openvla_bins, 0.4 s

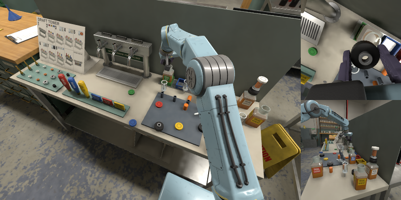R 69 -213 797, -10 33 94, 96 -21 18, 45. Base. Camera 1472, 0 -64 -77

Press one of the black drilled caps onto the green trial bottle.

141 127 145 128 128 128 116 128 128 128
